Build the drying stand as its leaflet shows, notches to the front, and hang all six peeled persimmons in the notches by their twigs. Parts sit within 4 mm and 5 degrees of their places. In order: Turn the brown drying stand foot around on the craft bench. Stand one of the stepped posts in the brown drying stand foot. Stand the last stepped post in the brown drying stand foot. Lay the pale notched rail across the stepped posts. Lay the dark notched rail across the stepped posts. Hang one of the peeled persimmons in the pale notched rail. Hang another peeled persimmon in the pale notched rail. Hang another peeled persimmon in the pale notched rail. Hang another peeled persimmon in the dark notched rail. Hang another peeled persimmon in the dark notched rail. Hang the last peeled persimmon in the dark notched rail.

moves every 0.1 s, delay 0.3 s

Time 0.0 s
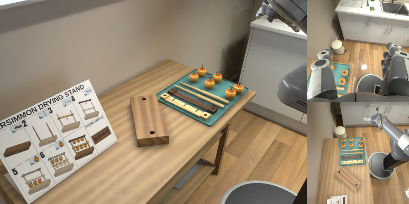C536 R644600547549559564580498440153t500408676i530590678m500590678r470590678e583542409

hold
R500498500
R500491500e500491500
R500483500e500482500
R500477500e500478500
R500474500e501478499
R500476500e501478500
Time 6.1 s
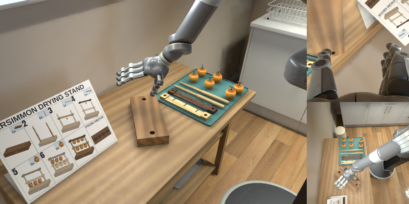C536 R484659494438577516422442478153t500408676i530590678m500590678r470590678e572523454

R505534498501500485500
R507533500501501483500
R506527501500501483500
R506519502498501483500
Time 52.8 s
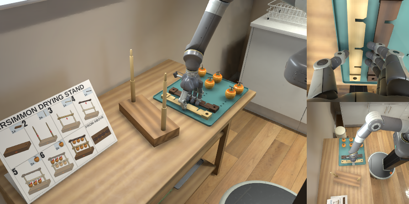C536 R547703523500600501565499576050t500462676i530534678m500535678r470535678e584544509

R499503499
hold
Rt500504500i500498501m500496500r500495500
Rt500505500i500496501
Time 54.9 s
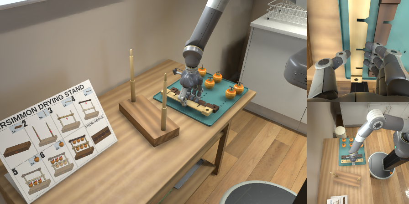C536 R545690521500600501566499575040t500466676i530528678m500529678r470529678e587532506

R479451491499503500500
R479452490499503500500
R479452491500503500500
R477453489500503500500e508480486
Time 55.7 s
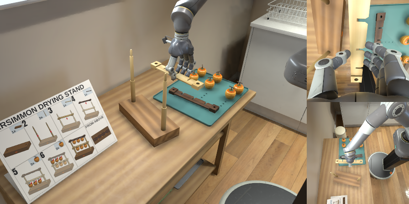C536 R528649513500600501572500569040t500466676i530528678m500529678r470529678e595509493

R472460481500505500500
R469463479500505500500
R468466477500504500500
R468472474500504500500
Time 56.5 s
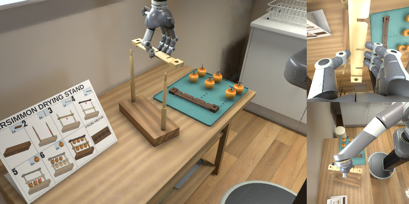C536 R501615494500600501581499558040t500466676i530528678m500529678r470529678e590506478

R497512497
R500508500
hold
hold
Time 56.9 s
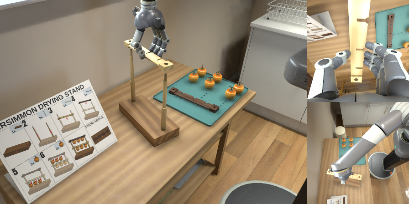C536 R497619490501600501582499557040t500466676i530528678m500529678r470529678e586510477

hold
hold
R500505499499501500500
R500510499499502500500
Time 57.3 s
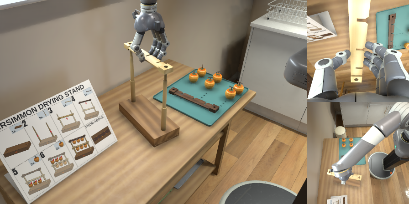C536 R497619490500600501582499557040t500466676i530528678m500529678r470529678e586510477

R500513500
R501513500
R501512500
R500510500
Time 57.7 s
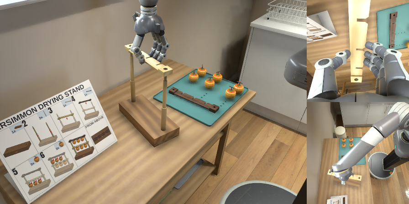C536 R497624490500600500583500555040t500466676i530528678m500529678r470529678e585512478

R500507500
hold
hold
hold
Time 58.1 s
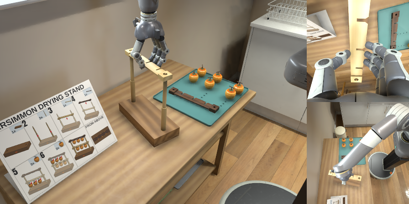C536 R497628490500600500583500555040t500466676i530528678m500529678r470529678e584514478

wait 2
R501500500
R501501499
R501502499
R500503500
R500502500
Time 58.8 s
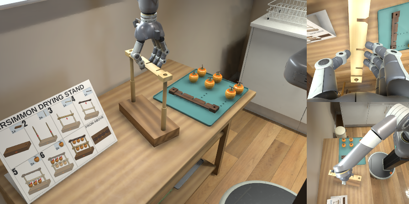C536 R497628490500600500583500555040t500466676i530528678m500529678r470529678e584513478

R500502500
R501502500
R501502500
R500501500
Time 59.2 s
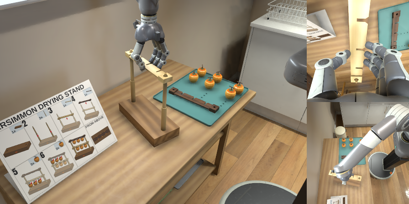C536 R497629490500600500583500555040t500466676i530528678m500529678r470529678e583514478

hold
hold
R500506501
R500513501
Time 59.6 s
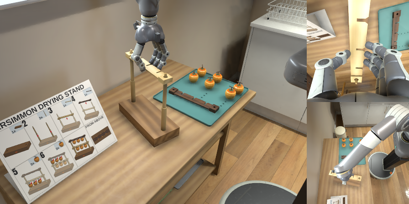C536 R497630489500600500583500555040t500466676i530528678m500529678r470529678e583514478

R500521501
R500525500
R501526500
R500526500
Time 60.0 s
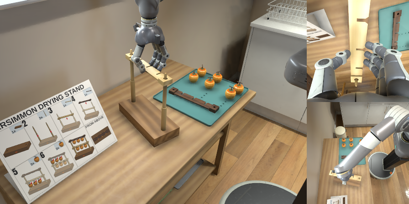C536 R497634490500600500583500555040t500466676i530528678m500529678r470529678e581517479

R500526500
R500527500e493514505
R500526500e493514505
R501525500e493514503
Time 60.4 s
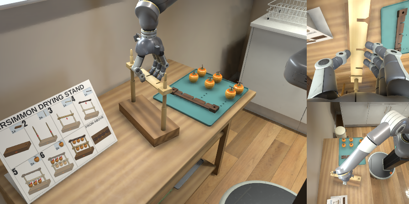C536 R497646490501600500583500555040t500466676i530528678m500529678r470529678e578523479

R501520500e495511502
R500514500e497508501
R500510500t500512497m500493498r500493498e498506500
R500508500e498504500
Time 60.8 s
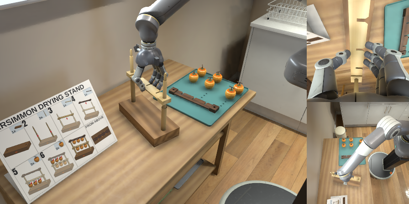C536 R497657490501600500583499555040t500466676i530528678m500529678r470529678e575529481

R500504500e499502500
hold
hold
hold
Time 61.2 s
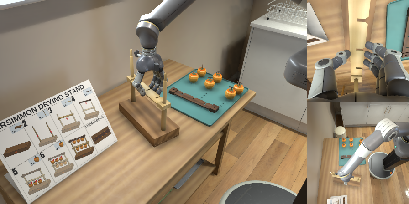C536 R497662490500600500583500555039t500466676i530528678m500529678r470529678e574531481

Rt500509498i500495499m500495499r500495499
Rt500503500i500498500m500498500r500498500
Rt500499500i500501500m500501500r500501500
Rt500498500i500502500m500502500r500502500
Rt500497500i500504500m500504500r500504500
Rt500496500i500505500m500504500r500504500
Rt500494500i500508500m500507500r500507500
Rt500496500m500506500
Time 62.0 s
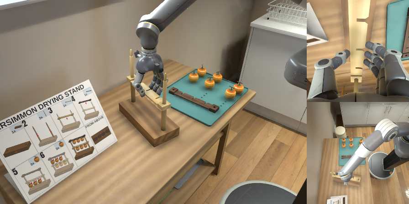C536 R497662490500600500583500555044t500464676i530531678m500531678r470531678e574531481

hold
hold
R500498500
R501489501
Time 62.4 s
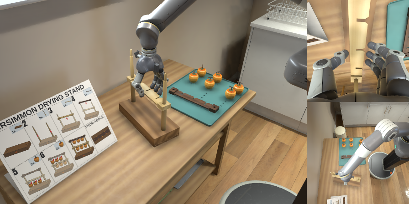C536 R497662490500600500583500555055t500460676i530538678m500537678r470537678e574531481

R503480504501499500500t500501500i500499500m500499500r500499500
R511478516501498500500
R520484528500497500500
R525495537499496500500
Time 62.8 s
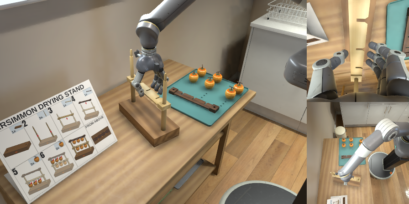C536 R497657491500600501583500556056t500459676i530538678m500538678r470538678e575528481

R528506540500495500500e516495526
R530512539500495500500
R531514537500495500500
R532517536500495500500
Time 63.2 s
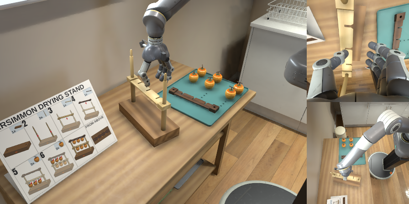C536 R508655505500600501580500561055t500460676i530538678m500537678r470537678e582523489

R532520534500496499500
R533522532500496499500
R533523530500495500500e513507524
R534525528500495500500e514509524
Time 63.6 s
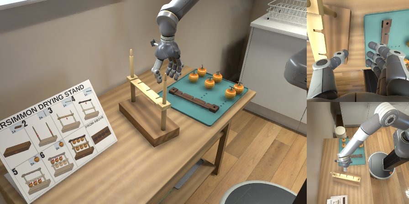C536 R521662521500600501575500566054t500460676i530538678m500537678r470537678e588523500

R533526527501496500500e512511522
R533529525500496500500
R532528524500496500500
R528528519500497500500
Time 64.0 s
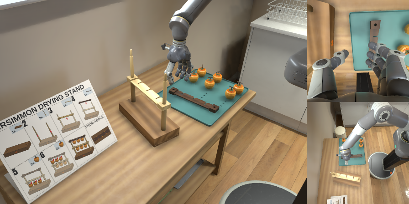C536 R536673534500600501570499572054t500460676i530538678m500537678r470537678e594528510

R521526513501497500500
R512524508
R506521504
R503517502500500500500
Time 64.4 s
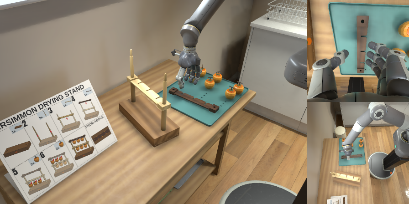C536 R548686543500600501566499575054t500460676i530538678m500537678r470537678e597535518

R501515500
R500509500
hold
hold
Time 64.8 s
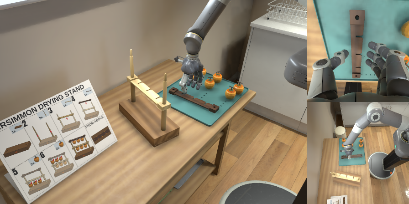C536 R550693544500600501565499576054t500460676i530538678m500537678r470537678e596541520

hold
R500500500
hold
hold
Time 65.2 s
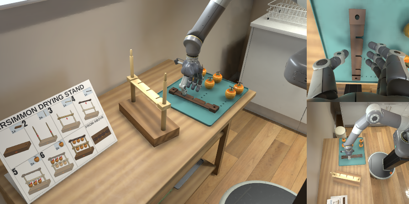C536 R550695544500600501565499576054t500460676i530538678m500537678r470537678e596542520

hold
R500508498500499500500
R500517497500498500500
R500518498500498500500
R499515499500498500500
R500513499
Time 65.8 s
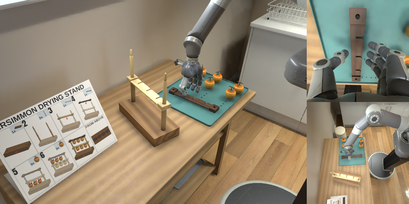C536 R550700543501600501564499577054t500460676i530538678m500537678r470537678e594545520

R500511499
R500506499
hold
Rt500505500i500495500m500495500r500495500
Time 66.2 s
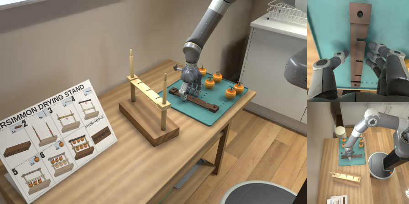C536 R549704543500600501563499578054t500460676i530538678m500537678r470538678e593550520

hold
Ri500495500m500495500
Rt500505500i500495500m500495500r500494500
Rt500505500i500495500m500495500r500494500
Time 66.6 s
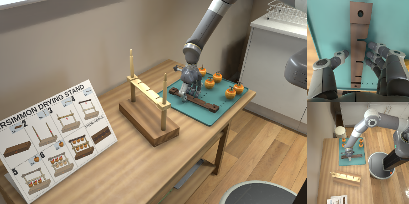C536 R549704542500600501563499578049t500462676i530534678m500533678r470535678e593550520

Rt500506500i500494500m500495500
Rt500506500i500494500m500495500r500494500
Rt500501500i500499500m500499500r500494500
Rr500494500
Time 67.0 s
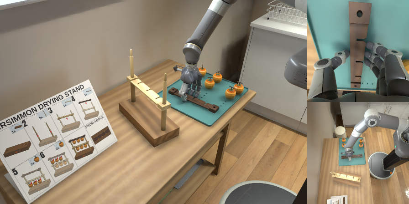C536 R549704542500600500563500578042t500464676i530529678m500529678r470531678e593550520

Rr500494499
Rr500494500
Rt500504499i500497499m500498499r500498499
R501502500t500509498i500495499m500495499r500497499
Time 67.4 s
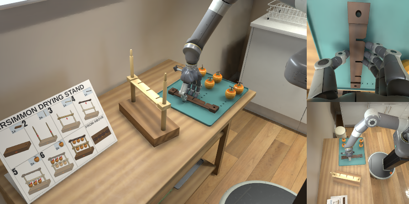C536 R549704543500600500563500578043t500463676i530528678m500529678r470525679e593550520

Rt500514496i500493498m500493498r500495498
Rt500514496r500494498
hold
Rt500513497
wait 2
R501490500
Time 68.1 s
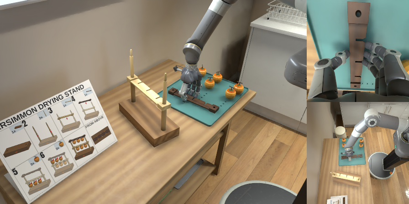C536 R549704542500600500563500578040t500465676i530527678m500527678r470525678e593550520

R500477499e506480498
R497463494500501500500
R496455489500502500500
R492453483500503500500
R490454478500503499500
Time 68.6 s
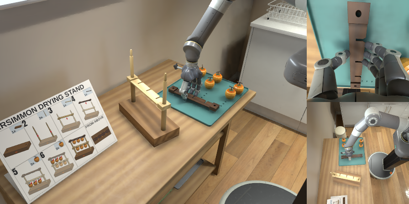C536 R549695541500600501563499577040t500465676i530527678m500527678r470525678e595542519

R488455476499503499500
R486455477499503499500e506468481
R484456477499504499500e506471481
R482456479500504500500e504474480
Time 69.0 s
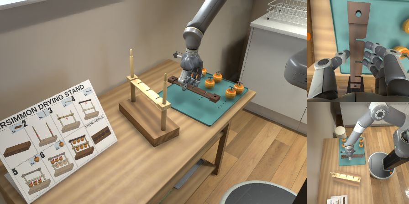C536 R545675533500600501567499574040t500465676i530527678m500527678r470525678e596524510

R479457479500504500500
R477458479499504500500
R474459480499504499500
R472461482500503499500
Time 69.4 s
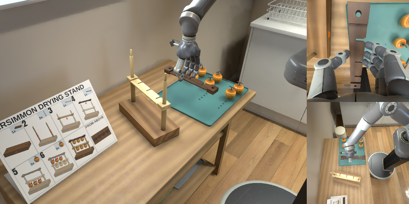C536 R538658524500600501570499571040t500465676i530527678m500527678r470525678e599512501

R469463482500503500500
R467464482499504500500
R465466482499504500500e491501488
R463468483500504500500e489504489
